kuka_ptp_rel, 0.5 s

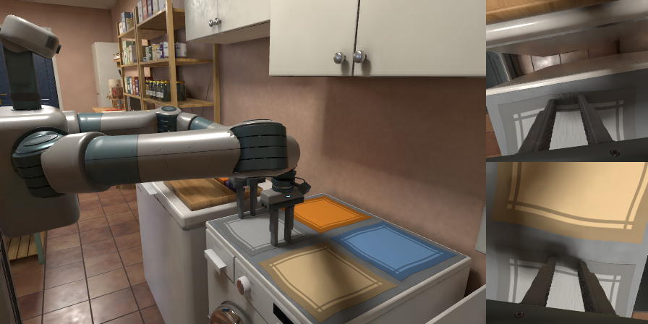R joints 102 47 -116 95 -83 72 -39, 634 -330 15, 0 0 -100, -99 10 0, 39. L joints 92 -4 -104 64 -82 79 151, 659 -117 15, 0 1 -100, 99 -11 0, 39. Torso joints 661. Base. Camera 42 -971 505, 55 79 -27, 82 -57 0

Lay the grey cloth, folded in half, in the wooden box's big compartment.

R: PTP_REL {A1 0.04, A2 0.03, A3 -0.02, A4 0.10, A5 -0.01, A6 0.10, A7 0.07}
R: GRIP(32.3)
L: PTP_REL {A1 0.02, A2 -0.04, A3 -0.02, A4 -0.02, A5 0.01, A6 0.06, A7 0.06}
L: GRIP(32.1)
